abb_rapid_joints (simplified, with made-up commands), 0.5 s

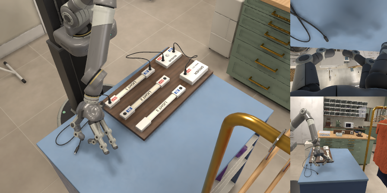R joints -10 38 -46 119 29 6 -66, 532 -368 936, 23 -53 -81, 96 26 11, 21, tips 0 -23 158, 30 125 157, 0 21 160, -30 125 157. Torso joints 768. Base. Camera 1172 -621 1988, -46 43 -77, 72 70 -3
MoveAbsJ [-10.2,38.3,-46.0,119.3,28.6,5.8,-66.1], v10, fine, tool0;
g_MoveTo 21.1;
Set_thumb [0.0,-23.2,158.0];
Set_index [30.3,124.5,157.0];
Set_middle [0.0,21.2,160.0];
Set_ring [-30.3,124.6,157.1];
Set_torso [767.8];
Set_base [0.0,0.0,0.0];

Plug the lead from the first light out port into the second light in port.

MoveAbsJ [-5.6,36.6,-42.1,120.0,28.0,4.3,-67.7], v40, fine, tool0;
Set_thumb [0.0,-23.8,158.4];
Set_index [30.3,124.4,157.0];
Set_middle [0.0,21.2,160.1];
Set_ring [-30.3,124.4,157.4];
Set_base [0.2,0.0,0.0];
